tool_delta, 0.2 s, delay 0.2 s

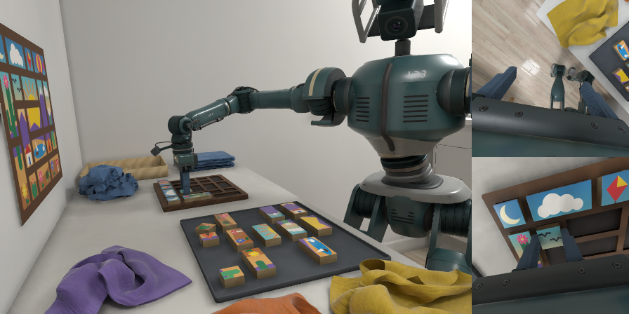R -181 299 1091, -1 100 0, -32 0 95, 36. L 413 42 500, 0 100 0, -74 0 67, 110. Base. Camera 338, -1 18 98, 100 6 0

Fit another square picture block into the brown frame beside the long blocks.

R500500506500500500495 L500500500 B500500500
